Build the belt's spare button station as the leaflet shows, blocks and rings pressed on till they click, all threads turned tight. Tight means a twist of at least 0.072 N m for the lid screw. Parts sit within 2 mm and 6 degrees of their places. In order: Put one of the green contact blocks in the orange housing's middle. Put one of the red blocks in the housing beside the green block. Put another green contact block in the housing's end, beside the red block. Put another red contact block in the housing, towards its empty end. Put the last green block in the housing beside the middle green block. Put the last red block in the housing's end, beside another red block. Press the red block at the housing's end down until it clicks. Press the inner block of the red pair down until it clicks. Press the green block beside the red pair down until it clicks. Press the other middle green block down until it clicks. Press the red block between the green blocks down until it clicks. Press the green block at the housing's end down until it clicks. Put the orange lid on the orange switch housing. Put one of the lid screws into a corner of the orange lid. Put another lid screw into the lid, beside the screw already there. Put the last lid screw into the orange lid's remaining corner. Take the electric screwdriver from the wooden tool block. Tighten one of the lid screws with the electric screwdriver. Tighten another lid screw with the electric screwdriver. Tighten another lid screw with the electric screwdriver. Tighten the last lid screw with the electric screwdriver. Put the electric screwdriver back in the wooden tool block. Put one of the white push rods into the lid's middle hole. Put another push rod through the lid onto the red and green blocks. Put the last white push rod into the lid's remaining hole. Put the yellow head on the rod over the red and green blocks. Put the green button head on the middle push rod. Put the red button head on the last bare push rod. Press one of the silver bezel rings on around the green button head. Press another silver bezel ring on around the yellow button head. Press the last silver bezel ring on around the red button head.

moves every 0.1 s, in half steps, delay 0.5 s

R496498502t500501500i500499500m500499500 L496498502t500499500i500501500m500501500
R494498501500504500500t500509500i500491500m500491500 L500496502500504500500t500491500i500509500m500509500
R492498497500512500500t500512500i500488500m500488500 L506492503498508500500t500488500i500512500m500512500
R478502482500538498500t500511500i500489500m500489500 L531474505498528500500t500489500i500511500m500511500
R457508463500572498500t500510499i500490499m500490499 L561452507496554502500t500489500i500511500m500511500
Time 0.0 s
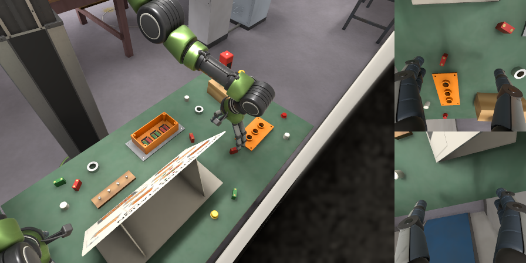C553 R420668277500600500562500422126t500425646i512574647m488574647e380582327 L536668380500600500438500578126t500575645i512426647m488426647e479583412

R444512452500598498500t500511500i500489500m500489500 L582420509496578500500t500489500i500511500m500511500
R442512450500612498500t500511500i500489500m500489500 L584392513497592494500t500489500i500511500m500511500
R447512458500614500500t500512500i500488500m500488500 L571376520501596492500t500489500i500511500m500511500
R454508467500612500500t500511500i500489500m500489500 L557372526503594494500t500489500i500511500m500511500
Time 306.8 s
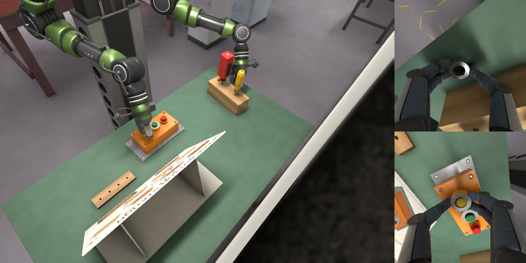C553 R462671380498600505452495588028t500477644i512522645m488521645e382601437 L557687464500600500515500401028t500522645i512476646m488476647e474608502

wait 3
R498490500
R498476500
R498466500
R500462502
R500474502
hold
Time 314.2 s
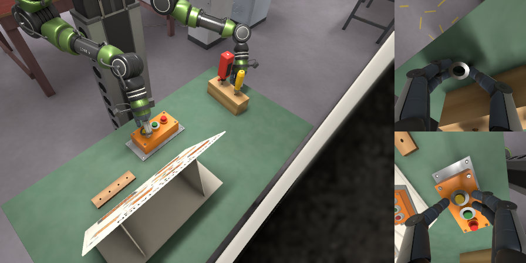C553 R461668381499600501452499588029t500477645i512523647m488523647e379600437 L557687464500600500515500401027t500522644i512477646m488477646e474608502

Rt500513496i500489497m500489497
R498504502t500501500i500498500m500498500
R498510502t500505498i500495499m500495499
R496518504t500490504i500506503m500506503
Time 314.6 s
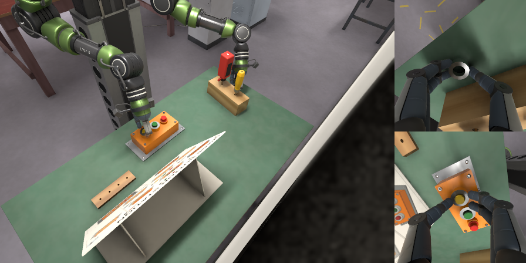C553 R461668381499600501452499588014t500486642i512516645m488516645e379600437 L557687464500600500515500401027t500522644i512477646m488477646e474608502

R494522505t500490505
R491528507t500487506i500505502
R489536507t500486506
R489540507t500485507
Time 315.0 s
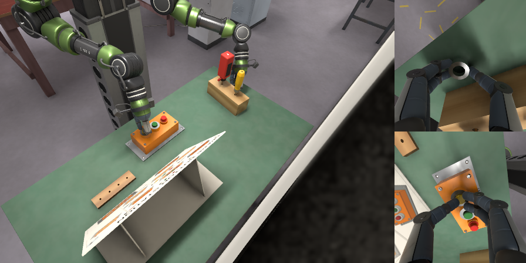C553 R461669381499600501452499588006t500489642i512512644m488513644e379600437 L557687464500600500515500401027t500522644i512477646m488477646e474607502

R489544507t500483507i500503501m500502501
Rt500482507
Rt500481508
R489544505t500479508i500504502m500503501
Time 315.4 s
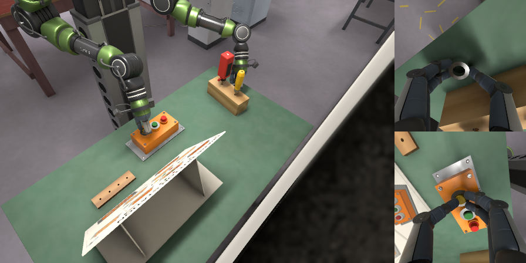C553 R461669381500600499452501588010t500489642i512516646m488516646e378599437 L557687464500600500515500401027t500522644i512477646m488477646e474607502

Rt500478509 Lt500469486m500531485
Rt500477509i500505502
Rt500477508m500503501
Rt500477508i500505502m500503501
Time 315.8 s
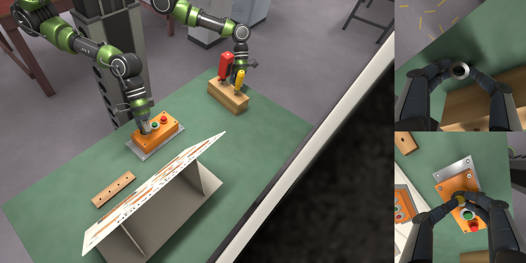C553 R461669382501600498452502588011t500488642i512515646m488516646e378599437 L557687464500600500515500401027t500522644i512477646m488477646e474607502

Rt500477507m500501500
Ri500506502m500499500
R490542503
R492532501t500477507i500508503
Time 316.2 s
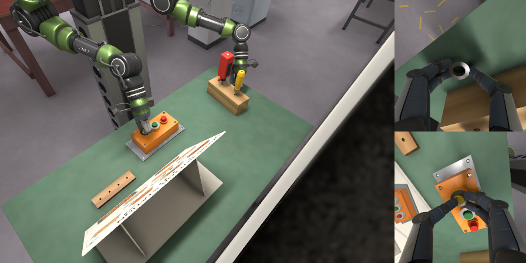C553 R461669382501600498452503588014t500486644i512516646m488518647e377599437 L557687464500600500515500401027t500523645i512478645m488478645e474607502

R496522498t500477506
R500512498i500510504
R505500493t500478500i500514501m500507499
Rt500481497i500511498m500513499 Lt500467485i500528488m500529487
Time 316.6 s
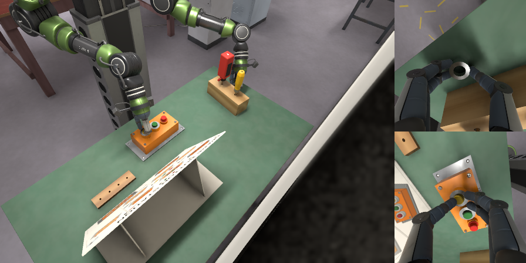C553 R461669382502600498452503588015t500485644i512515646m488519647e377599437 L557687464500600500515500401027t500523645i512478645m488478645e474607502

Rt500495497i500507498m500512500
Rt500510497
Rt500516498
hold
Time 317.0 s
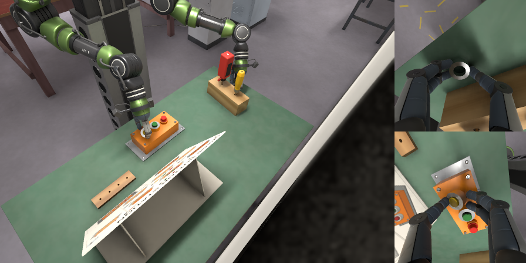C553 R461670382500600500452500588040t500463650i512522649m488518647e378600437 L557687464500600500515500401027t500523645i512478645m488478645e474608502

Rt500511499
Rt500510499
Rt500510499
Rt500510499
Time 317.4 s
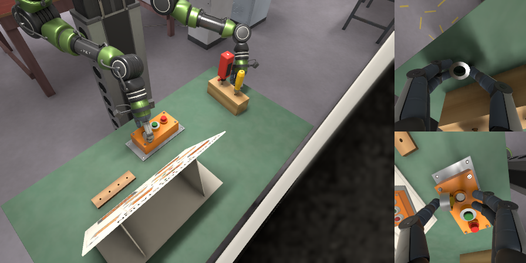C553 R462669381499600501452499588054t500460646i512531647m488530647e379600437 L557686464500600500515500401027t500523645i512478645m488478645e474608502

Rt500510499
hold
Rt500509499
hold
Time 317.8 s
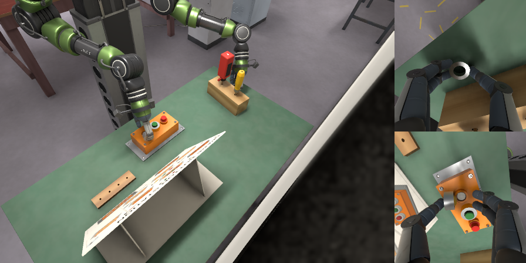C553 R462669381499600500452499588049t500465646i512531647m488530647e379600437 L557687463500600500515500401027t500523645i512478645m488478645e474607502

Rt500502500
Rt500499500
Rt500498500
Rt500497500
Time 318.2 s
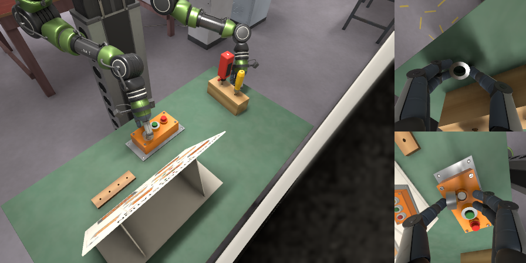C553 R462669381499600500452499588044t500470645i512531647m488530647e379600437 L557687464500600500515500401027t500523645i512478645m488478645e474608502

hold
Rt500498501
Rt500498501
hold
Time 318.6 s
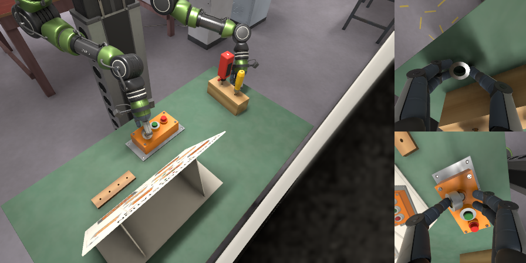C553 R461669381499600501452499588041t500473645i512531647m488530647e379600437 L557686464500600500515500401027t500523645i512478645m488478645e474608502

Rt500499500
hold
hold
hold
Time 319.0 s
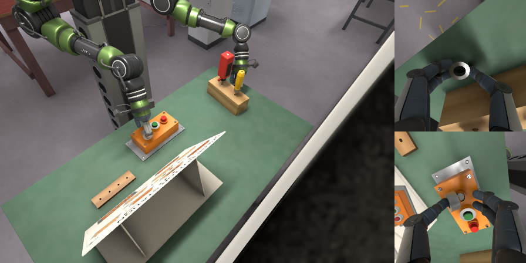C553 R461669381499600501452499588044t500470645i512531647m488530647e379600437 L557687464500600500515500401027t500523645i512478645m488478645e474608502

hold
hold
hold
hold
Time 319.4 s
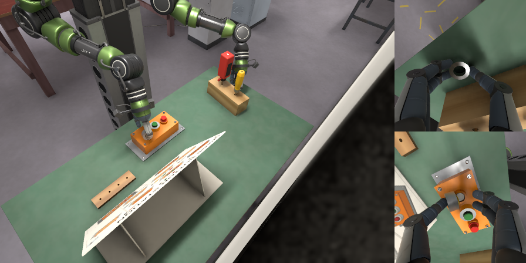C553 R461669381499600501452499588046t500468646i512531647m488530647e379600437 L557687464500600500515500401027t500523645i512478645m488478645e474608502

hold
hold
hold
Rt500501500
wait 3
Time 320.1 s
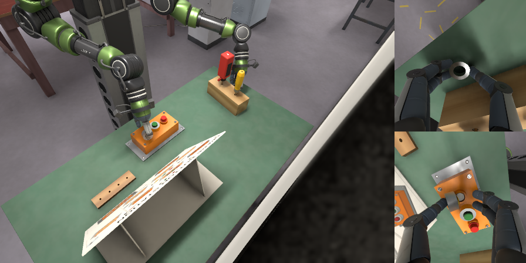C553 R461669381499600501452499588046t500468646i512531647m488530647e379600437 L557687464500600500515500401027t500523645i512478645m488478645e474608502

Rt500501499
hold
hold
hold
hold
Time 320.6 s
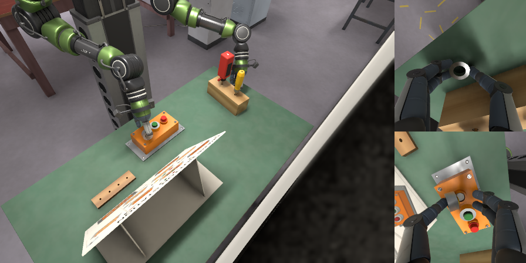C553 R461669381499600501452499588045t500468646i512531647m488530647e379600437 L557687464500600500515500401027t500523645i512478645m488478645e474608502

Rt500499501
hold
hold
hold
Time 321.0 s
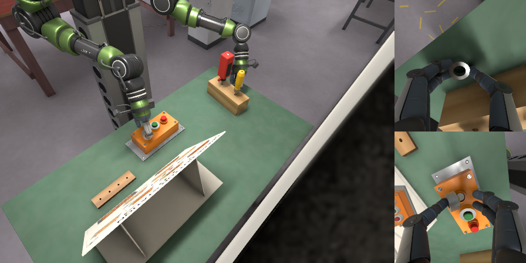C553 R461669381499600501452499588044t500469645i512531647m488530647e379600437 L557687464500600500515500401027t500523645i512478645m488478645e474608502

hold
hold
R500496502
R500494504
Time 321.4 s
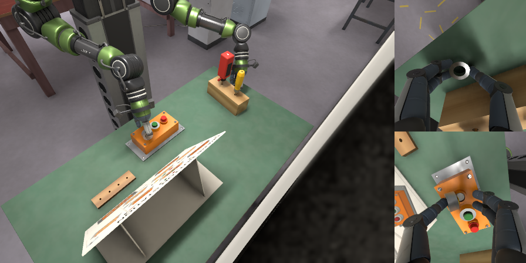C553 R461669381499600501452499588046t500468646i512531647m488530647e379600437 L557687464500600500515500401027t500523645i512478645m488478645e474608502

R501490506
R499490506
R499490506
R499490506
R497490506
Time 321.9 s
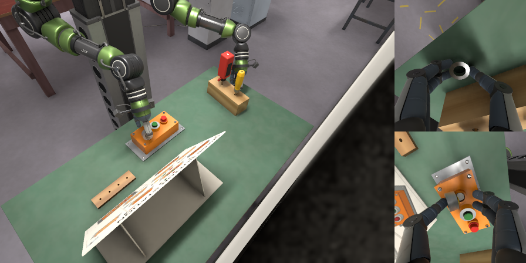C553 R462669382499600501452499588046t500468646i512531647m488530647e379600437 L557687464500600500515500401027t500523645i512478645m488478645e474608502

R495492507
R495494507
R495496509 Lt500467483
R493498509
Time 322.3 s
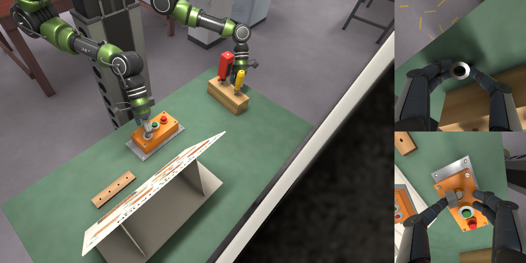C553 R461667383499600501452499588046t500468646i512531647m488530647e378600437 L557687464500600500515500401027t500523645i512478645m488478645e474608502

R493498511
R493500509
R493500509
hold
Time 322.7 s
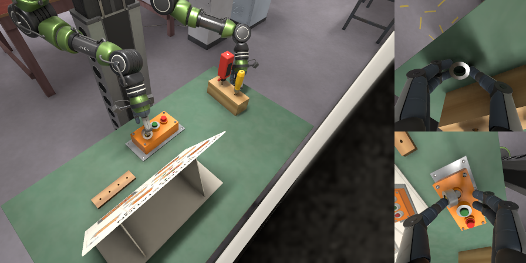C553 R461666384499600501452499588046t500468646i512531647m488530647e376599437 L557687464500600500515500401027t500523645i512478645m488478645e474608502

hold
hold
hold
hold
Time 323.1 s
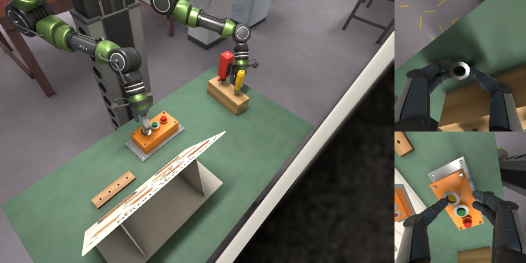C553 R460666385499600501452499588046t500468646i512531647m488530647e375598436 L557687464500600500515500401027t500523645i512478645m488478645e474608502

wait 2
R504500496502500504500t500498500i500502500m500503500
R509500491505500509500
R516498480512500517500i500502500
R521498475517500524500m500501500
R523496471517500526500
R519498476515500524500
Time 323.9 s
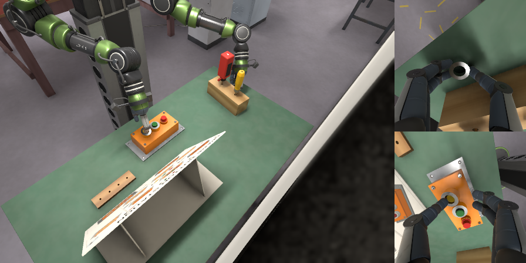C553 R460666385498600501452498588046t500468646i512531647m488531647e375598436 L557687464500600500515500401027t500523645i512478645m488478645e474608502

R510508485510500517500
R501518494
R494524503502500504500
R493524505
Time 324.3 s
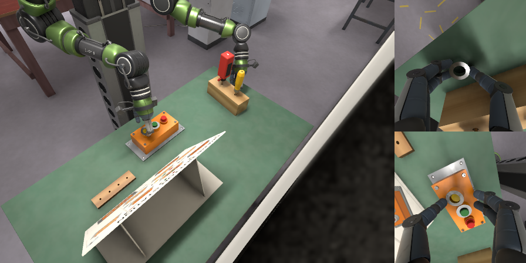C553 R462666382486599509453485587049t500466646i512533647m488533647e386603433 L557687464500600500515500401027t500523645i512478645m488478645e474608502

R494516505
hold
hold
hold
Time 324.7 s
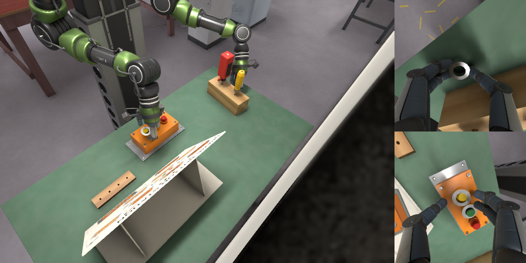C553 R464668380479597514455478586050t500466646i512533647m488533647e393606430 L557687463500600500515500401027t500523645i512478645m488478645e474608502

R498500500
hold
hold
hold
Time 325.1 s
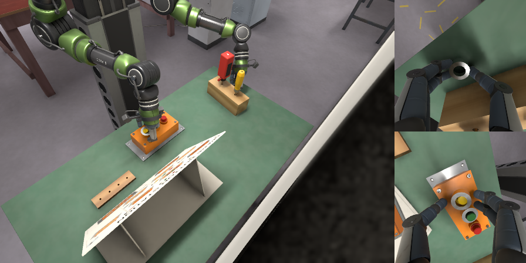C553 R463671380479597514455477586050t500466646i512533647m488533647e392606430 L557687464500600500515500401027t500523645i512478645m488478645e474608502

hold
R498500500t500504500i500496500m500496500
Rt500512500i500488500m500488500
Rt500512500i500488500m500488500
Rt500508500i500492500m500492500
Rt500510497i500493498m500493498
Rt500524489i500482493m500482493
Rt500535481i500473488m500473488
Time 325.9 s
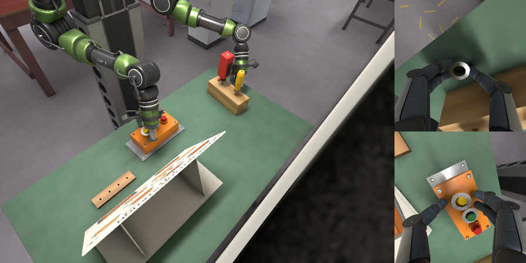C553 R463671380479597514455478586046t500468646i512531647m488531647e392605430 L557687464500600500515500401027t500523645i512478645m488478645e474608502

Ri500473488m500473488
Rt500533482i500470487m500469487
Rt500532483
hold
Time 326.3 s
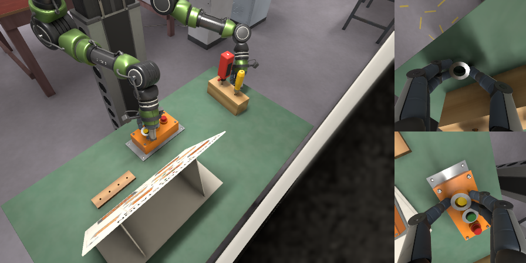C553 R463671380479597514455478586030t500477645i512523647m488524647e392605430 L557687464500600500515500401027t500523645i512478645m488478645e474608502

hold
R500496500
R498494500498500498500
R498492500495500491500
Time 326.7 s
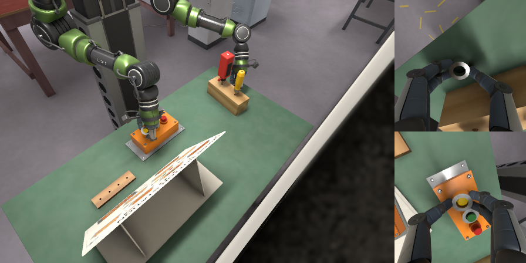C553 R463671380479597514455478586028t500479644i512523646m488524647e392605430 L557687464500600500515500401027t500523645i512478645m488478645e474608502

R494494503492500485500
R490492503490500479500
R490492503487500475500
R490494503487500477500
R492496503490500483500
R496496502495500489500
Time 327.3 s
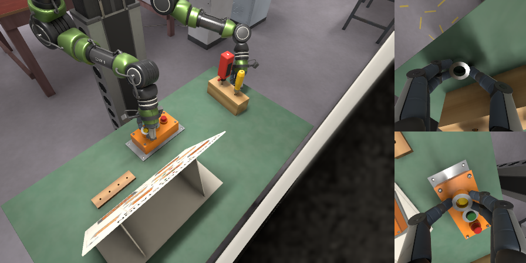C553 R463670380483598512454481587028t500479644i512523646m488524647e390605432 L557687463500600500515500401027t500523645i512478645m488478645e474608502

hold
hold
hold
hold
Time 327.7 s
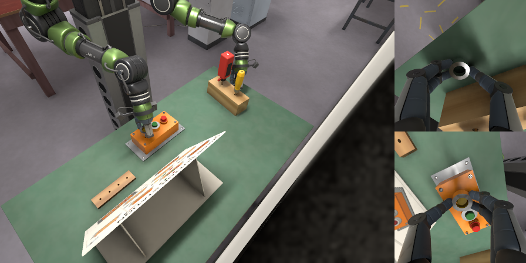C553 R462669380495600505452493588028t500479644i512523646m488524647e382601437 L557687464500600500515500401027t500523645i512478645m488478645e474608502

hold
hold
R498506500
R498510500502500500500
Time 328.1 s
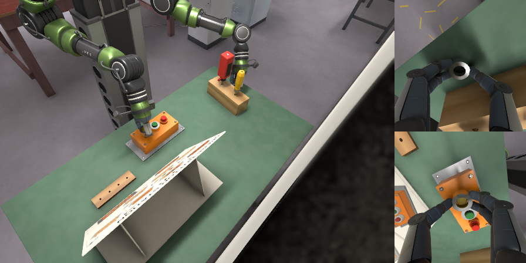C553 R462669380498600504452495588028t500479644i512523646m488524647e381601438 L557687464500600500515500401027t500523645i512478645m488478645e474608502

R500516500t500531484m500468486
R500514500
R500510500
hold
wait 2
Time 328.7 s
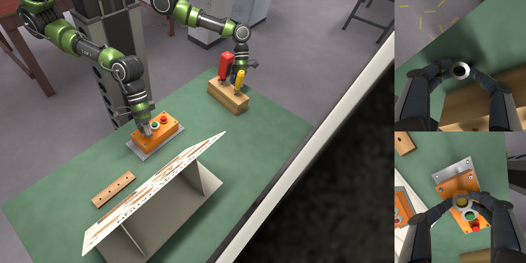C553 R462670380498600505452495588028t500479644i512523646m488524647e382601438 L557687464500600500515500401027t500523645i512478645m488478645e474608502

hold
R498508502
R496516502
R494520503
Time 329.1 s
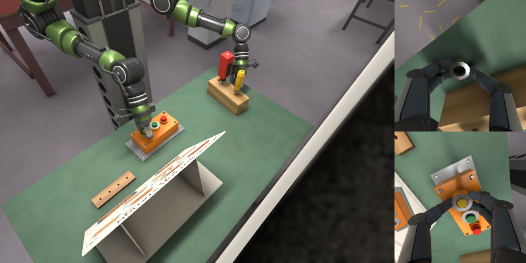C553 R462672380498600505452495588028t500479644i512523646m488524646e382601438 L557687464500600500515500401027t500523645i512478645m488478645e474608502

R494520503
R493526505
R493530505t500533482i500471488m500470488
R493530505
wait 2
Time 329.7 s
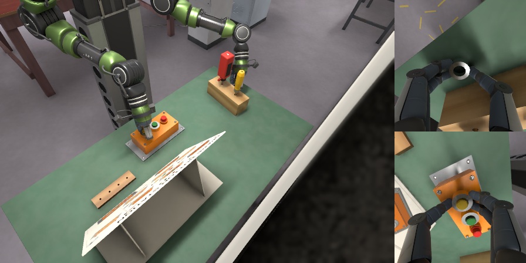C553 R462673380498600505452495588028t500479644i512523646m488524646e382601438 L557687464500600500515500401027t500523645i512478645m488478645e474607502

hold
R494516505
R496508502
R498500500
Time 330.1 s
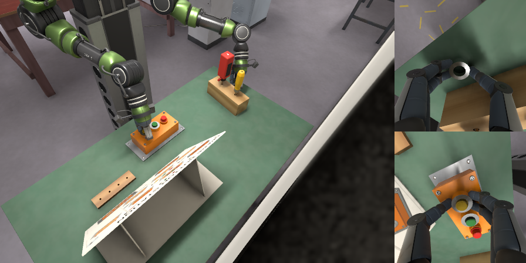C553 R462674380499600504452496588027t500479643i512523646m488524646e382601438 L557687464500600500515500401027t500523645i512478645m488478645e474607502

R500494500
R500494500
hold
hold
Rt500525489i500478492m500477492 L498488502
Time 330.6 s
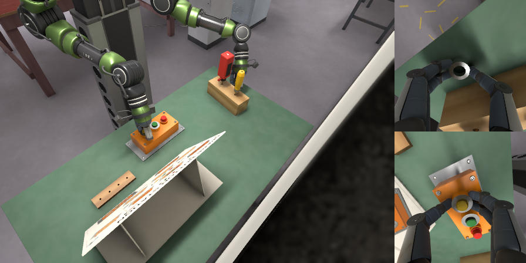C553 R462674380498600505452495588027t500479643i512523646m488524646e382601438 L557687464500600500515500401027t500523645i512478645m488478645e474608502

Rt500509497i500492498m500492498 L498472502
Rt500499500i500501500m500501500 L505444491500504500500
Rt500498500i500502500m500502500 L515418472498510502500
Rt500497500i500503500m500503500 L534400442496520504500
R498496500 L551392414497530506500
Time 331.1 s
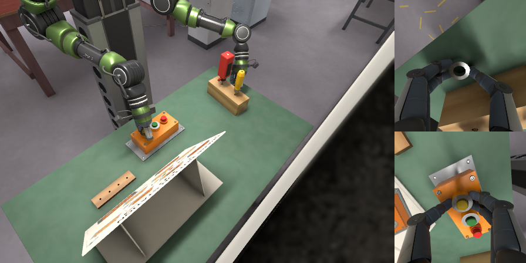C553 R462673380498600505452494588028t500479643i512523646m488524646e382601437 L557686464500600500515500401027t500523645i512478645m488478645e474608502

R498488500 L555384399497538506500
R500476500i500501500 L546378394495542507500
R502452500t500498501i500502500m500501500 L528378392494548503500
R498434500t500497502 L508386390494552501500
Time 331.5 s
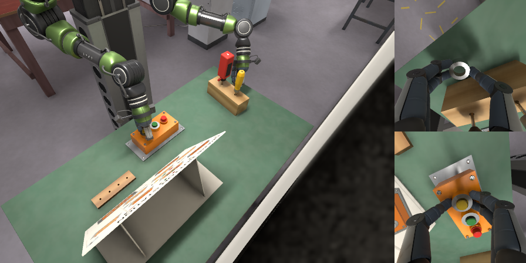C553 R462673380498600505452495588033t500476643i512526647m488527647e382601438 L559676461500600500511500401027t500523645i512478645m488478645e476608502

R478438504498506500500t500496502 L476404394496556496500
R453450511496512500500 L446422401497560492500
R418446519494520499500 L411448409499562488500
R398430524492526497500t500499500 L384470417498564486500
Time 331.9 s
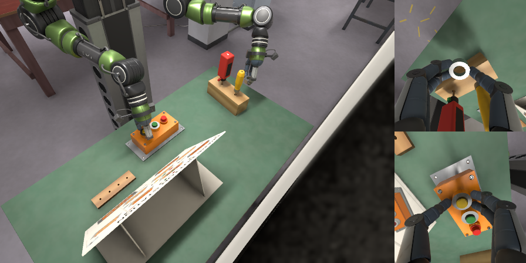C553 R462670380498600505452495588036t500475643i512527647m488528647e382601438 L567656444496600498489497401027t500523645i512478645m488478645e495609496

R416438520492522497500t500499500 L357494428500564484500
R449462512 L344514437502560484500
R480486504 L341530448506554485500
L346542453507548489500t500466483i500527488m500528488
